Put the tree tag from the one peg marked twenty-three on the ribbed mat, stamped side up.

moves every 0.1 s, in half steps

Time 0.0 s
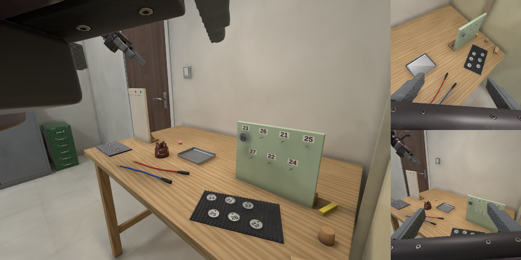C516 R492491289519507598598488482110e404508206 L452481418567573489498488401110e340461448

R498498500 L498500500500500500493
L517512497498498500500
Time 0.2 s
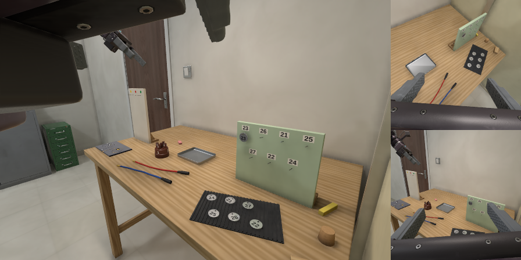C516 R492491289519507598598488482110e404508206 L453481418567573490498488401110e340461448

L548530494494494499485
L570546492492490499500
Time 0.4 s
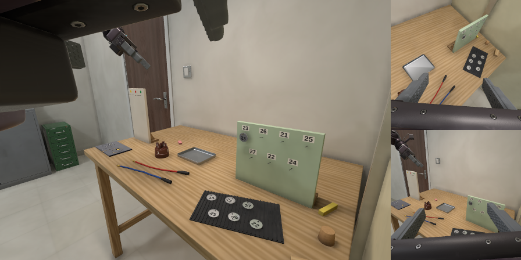C516 R491491288519507598598488482110e404508206 L459485418568573490501485401095e345461451

L579556488492488499491
R498500502 L582560484491486496500
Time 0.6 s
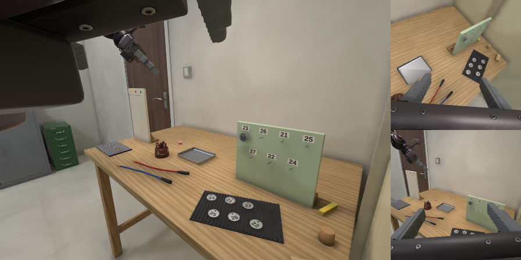C516 R492491289519507598598488482110e404508206 L469492416568572490505482402086e356462455

L580562484491486494491
L577562481491484492500
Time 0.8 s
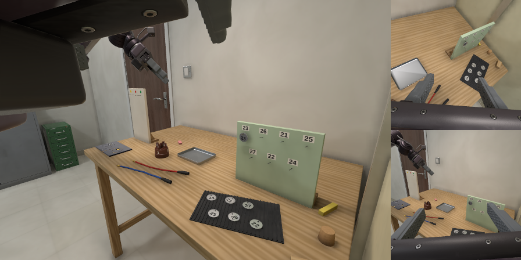C516 R492491289519507598598488482110e404508206 L478499414570571491510478403077e368469459

L575562479491482492491
L575564477493482493500e601592492
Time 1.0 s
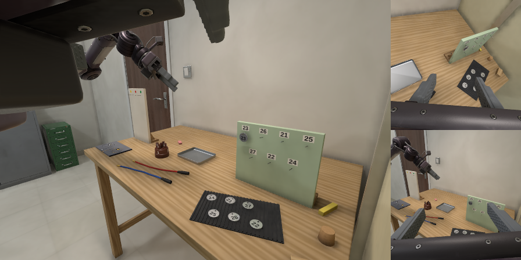C516 R491491289519507598598488482110e404508206 L484505412572569493515475404068e380481460

L576564475495482493491
L574560471497480495500
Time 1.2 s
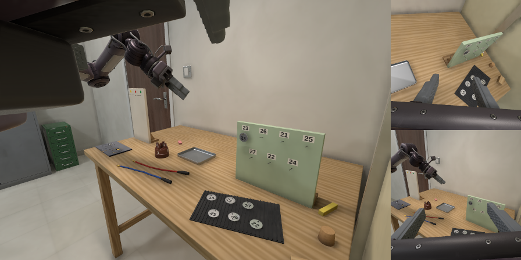C516 R492491289519507598598488482110e404508206 L495514409574567497522472407059e389489458

L575560469496478497491
L577558469498476498500
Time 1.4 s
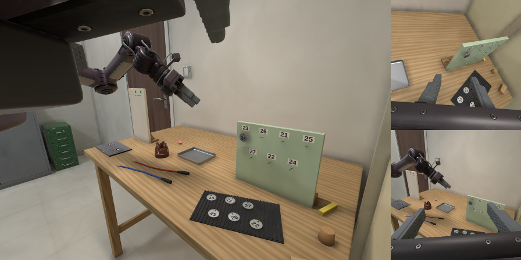C516 R492491289519507598598488482110e404508206 L504521405574567503530470409050e400497454

L575560469498476500500
L573558466497474504500
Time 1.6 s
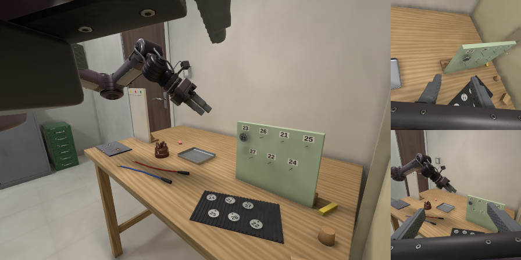C516 R492491289519507598598488482110e404508206 L510526403574567507536470412050e409503448

L573556464499472506500
L574552462499470508500
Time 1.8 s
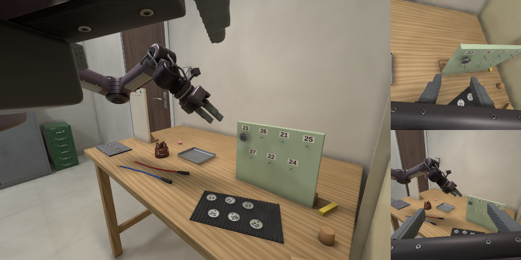C516 R492491289519507598598488482110e404508206 L521534398569570516549471418050e419507440

L570550462498470510500
L560544462500472512500
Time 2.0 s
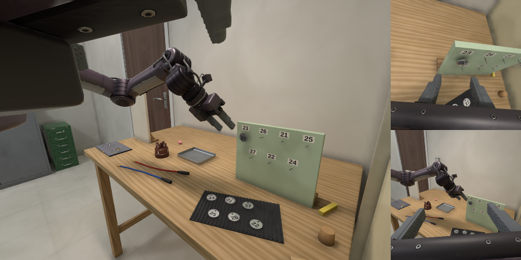C516 R492491288519507598598488482110e404508206 L528540394564573523559473424050e428508431

L548536468500474512500
L528522479499482508500
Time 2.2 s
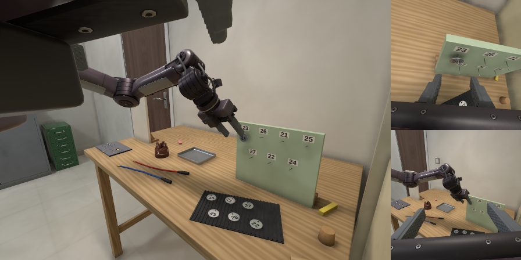C516 R492491288519507598598488482110e404508206 L534544390558576529567476430050e436508421

L508506491500492502500
hold
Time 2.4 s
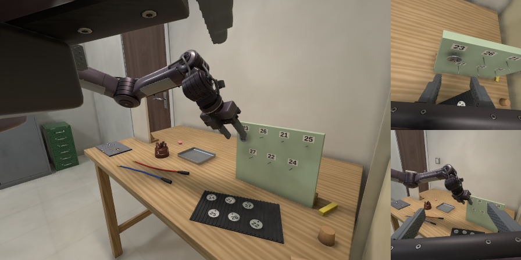C516 R492491288519507598598488482110e404508206 L534545389557577530568476431050e438508418

hold
hold
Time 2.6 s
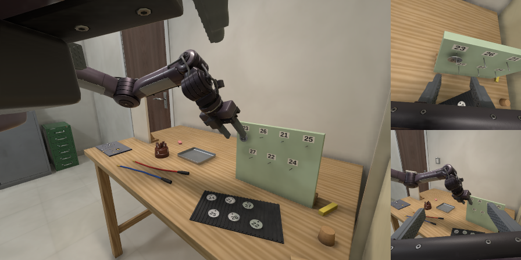C516 R491491289519507598598488482110e404508206 L534544389557576530568476431050e438508418

L500498502
L503500505
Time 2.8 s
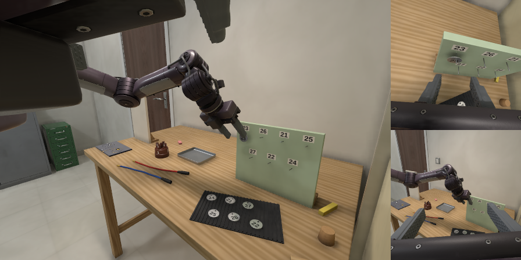C516 R492491288519507598598488482110e404508206 L534544389557576530568476431050e438508418

L513506517
L523512529500500500497
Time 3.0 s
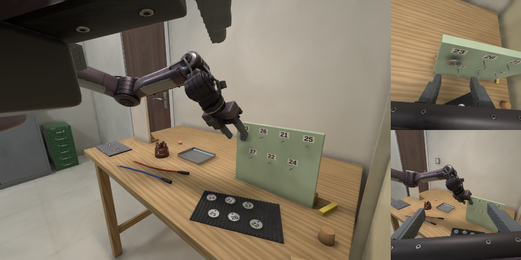C516 R492491288519507598598488482110e404508206 L536545391557576530568476431050e438507419

L527514533
L523512529
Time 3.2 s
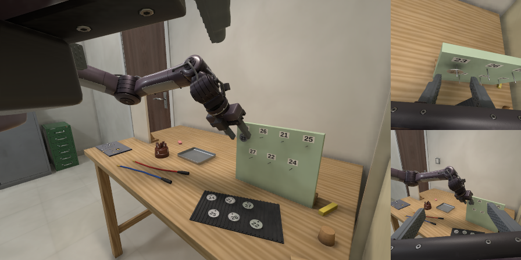C516 R492491289519507598598488482110e404508206 L540547395557577530568476431050e438505420

L517508521
L510504514
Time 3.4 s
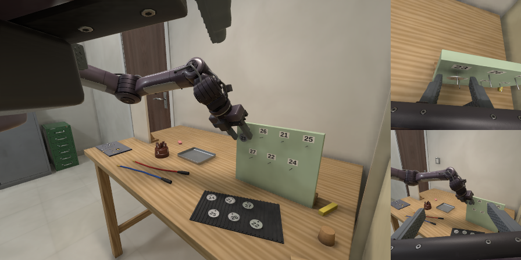C516 R492491288519507598598488482110e404508206 L542548397557577530568476431047e438505421

L503500507500500500497
hold
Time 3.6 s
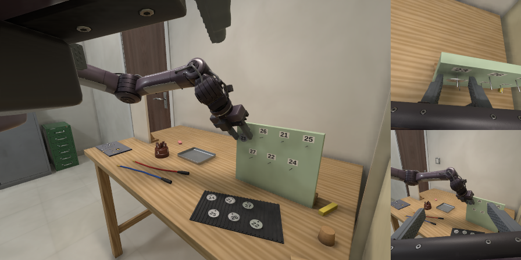C516 R492491288519507598598488482110e404508206 L542548397557577530568476431044e438504421

L496498501500500498497
hold
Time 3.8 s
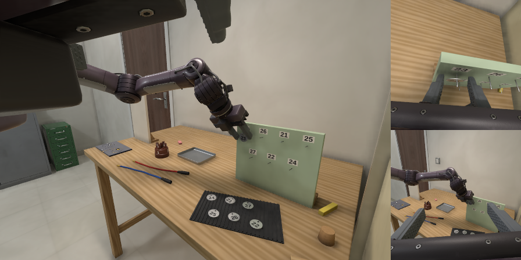C516 R492491288519507598598488482110e404508206 L542548397557576530568476431041e438504421

L498498502500500500497
L498498502
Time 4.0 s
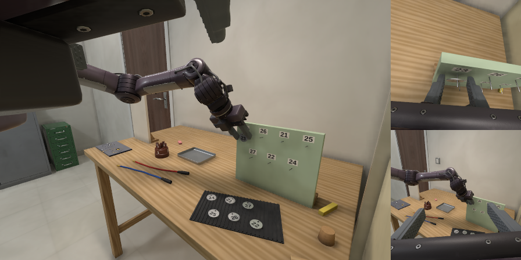C516 R492491288519507598598488482110e404508206 L542548398557576530568476431038e438504421

L496498501498500500497
hold
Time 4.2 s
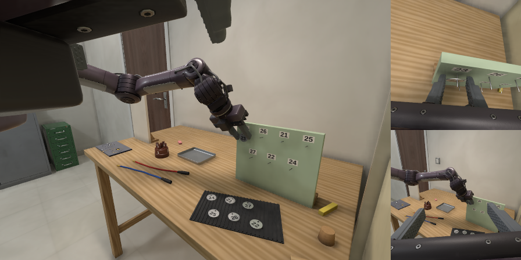C516 R492491288519507598598488482110e404508206 L542548397557576530568476431035e438504421

L498498502500500500497
hold
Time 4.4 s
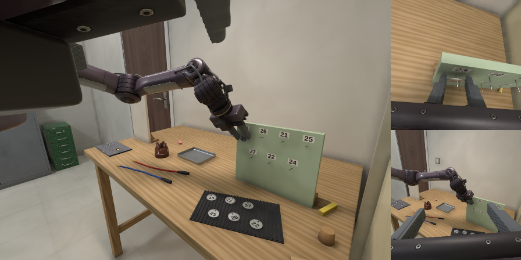C516 R492491288519507598598488482110e404508206 L542548397557576530568476431032e438504421

L498498502500500500497
hold
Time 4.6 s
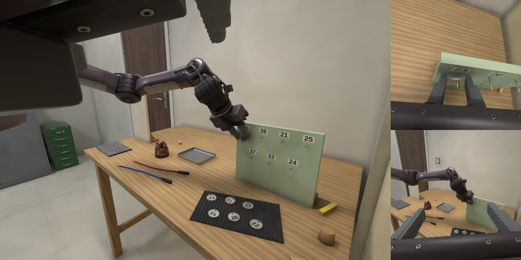C516 R492491288519507598598488482110e404508206 L542548397557576530568476431032e438504421

hold
L496498501
L494498499
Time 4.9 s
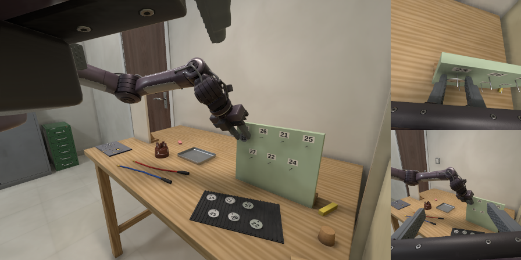C516 R492491288519507598598488482110e404508206 L542548397557576530568476431032e438504421

L492496497
L486492489
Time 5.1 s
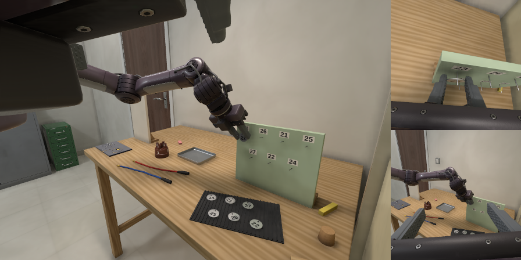C516 R492491288519507598598488482110e404508206 L542548397557576530568476431032e438504421

L477492482
L472492477
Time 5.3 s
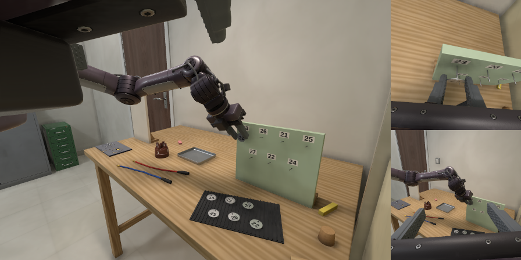C516 R492491288519507598598488482110e404508206 L540547395557576530568476431032e438505421

L474492477
L484492487
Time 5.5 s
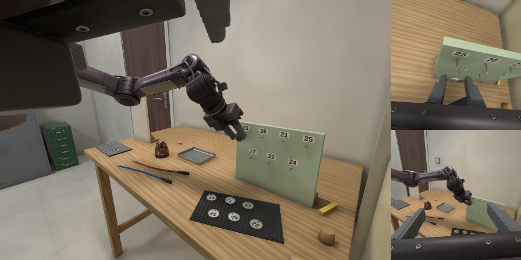C516 R492491288519507598598488482110e404508206 L536546392557576530568476431032e438507420

L492498497
hold
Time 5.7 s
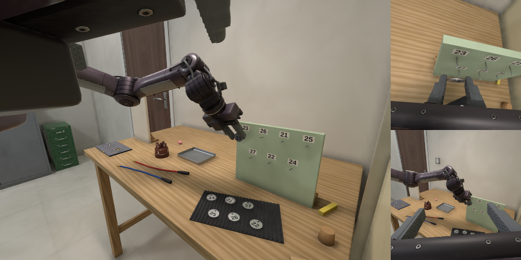C516 R492491288519507598598488482110e404508206 L536546392557576530568476431032e438507420

hold
hold
hold
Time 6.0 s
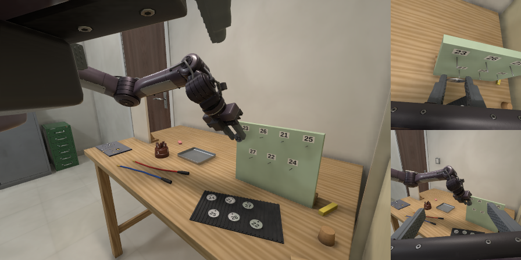C516 R492491288519507598598488482110e404508206 L536546392557576530568476431032e438507420

L496496501
L493496503
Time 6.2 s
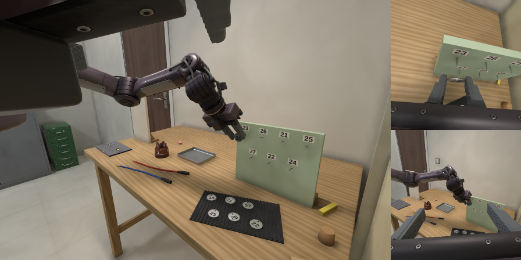C516 R492491288519507598598488482110e404508206 L536546392557576530568476431032e438507420

hold
hold
hold
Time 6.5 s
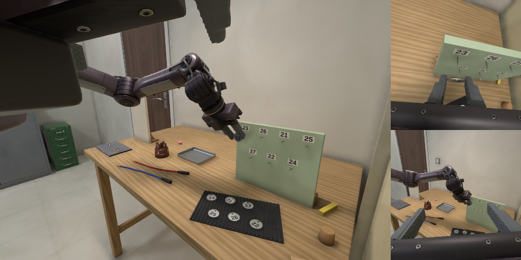C516 R492491288519507598598488482110e404508206 L536546392557576530568476431032e437507420

L495518473501508506500
L492538442502518513500
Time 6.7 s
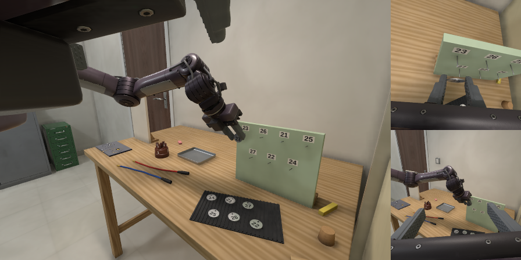C516 R492491288519507598598488482110e404508206 L536546391557577530568476431032e438507418

L497552428503524517500
L506560430503526519500
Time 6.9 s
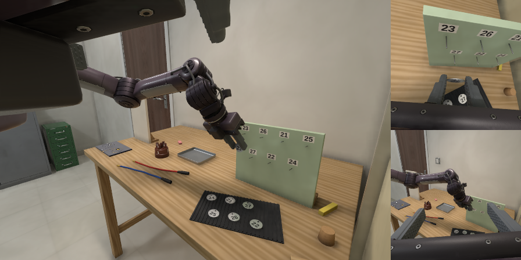C516 R492491288519507598598488482110e404508206 L535554381554581525562483423032e440508414

L512564433505528519500
L515564438505530517500
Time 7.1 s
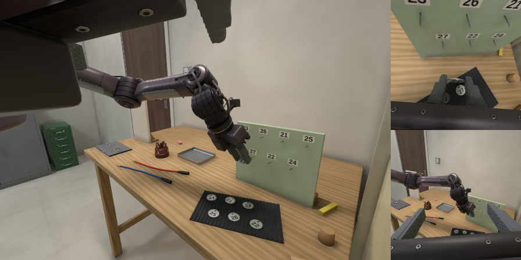C516 R492491288519507598598488482110e404508206 L537561373550584521554489417032e443507409

L519564438505532517500
L519566438505530515500
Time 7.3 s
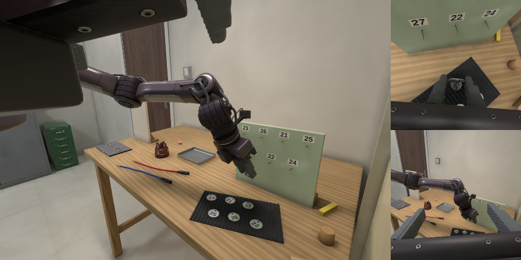C516 R492491288519507598598488482110e404508206 L539567368547587518547493412032e445506402

L518564442504528511500
L515562450503524509500
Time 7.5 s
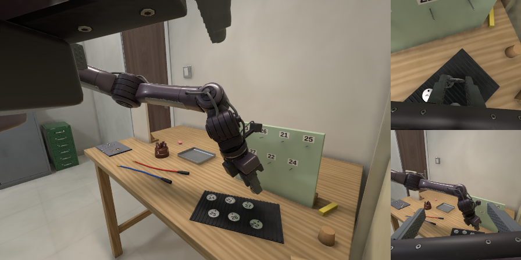C516 R492491288519507598598488482110e404508206 L541575361543589515537497407032e448505393

L514554468501518504500
L513546482502514502500
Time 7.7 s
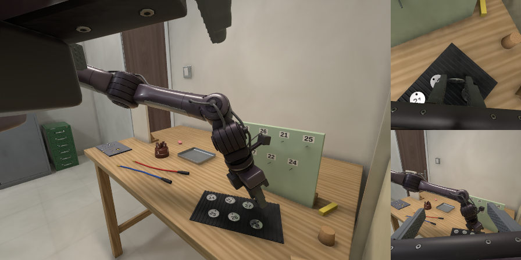C516 R492491288519507598598488482110e404508206 L544583355542590512528499404032e448504385

L517532497e500486421
L520518504e497486428
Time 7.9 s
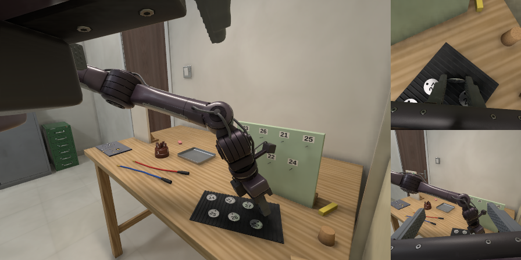C516 R492491288519507598598488482110e404508206 L546587354541590511525500403032e448503377

L513516504500502498500e494498456
L501516506500500500500e492514486
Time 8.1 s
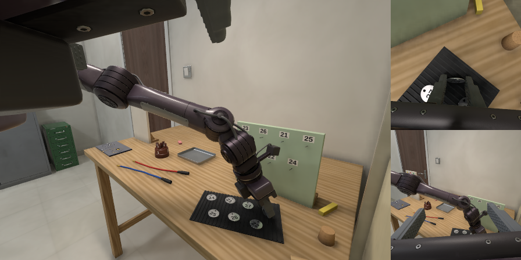C516 R492491288519507598598488482110e404508206 L549588355542590511524500403032e448502371

L494510509e494518501
Le498508502
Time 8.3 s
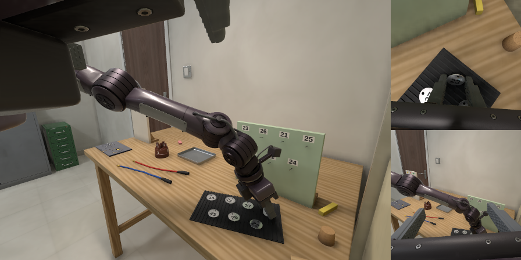C516 R492491288519507598598488482110e404508206 L550590355542590511525500403032e447503371

hold
hold
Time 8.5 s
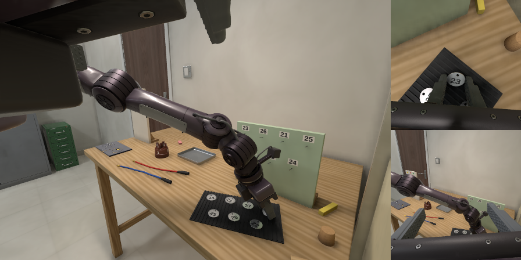C516 R492491288519507598598488482110e404508206 L549590355542590511525500403032e447504371

L491496504500500500511
hold
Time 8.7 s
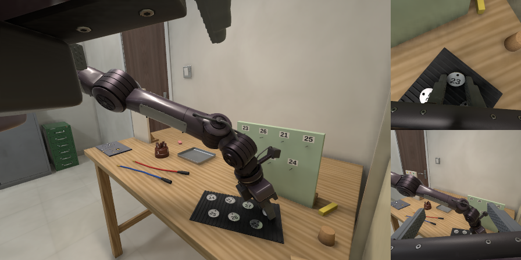C516 R492491288519507598598488482110e404508206 L549590355542590511525500403032e447504372

hold
hold
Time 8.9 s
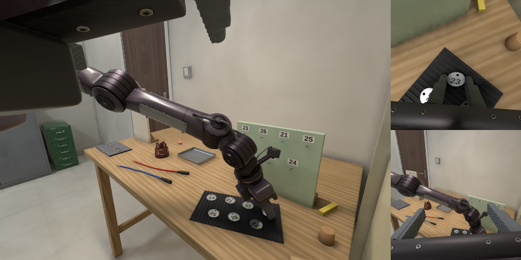C516 R492491288519507598598488482110e404508206 L549590355542590511525500403032e447504372

L491496503
hold
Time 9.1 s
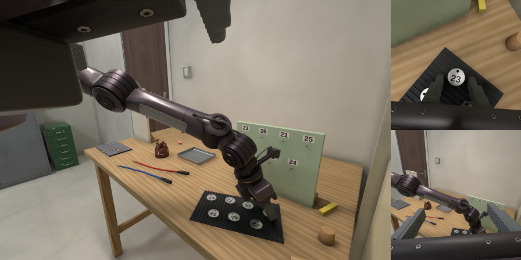C516 R492491288519507598598488482110e404508206 L549590356541590511525500403043e447504372

L493492503
L494476501500500498500e497516530
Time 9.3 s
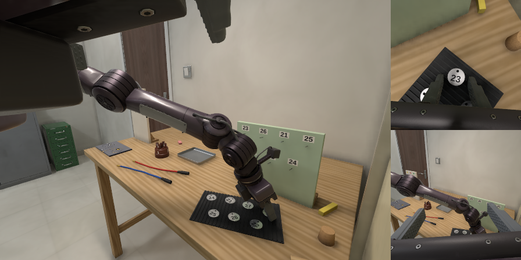C516 R492491288519507598598488482110e404508206 L549590356541590511525500403043e447504372

L490458500501500496514e494534558
L483446503502500490500e489536573
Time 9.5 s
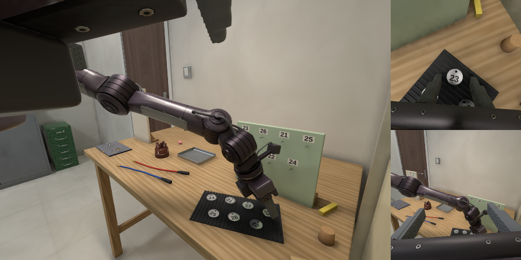C516 R492491288519507598598488482110e404508206 L549586355543590511525500403056e446508379

L479436502503500484516
L474428497503500482500
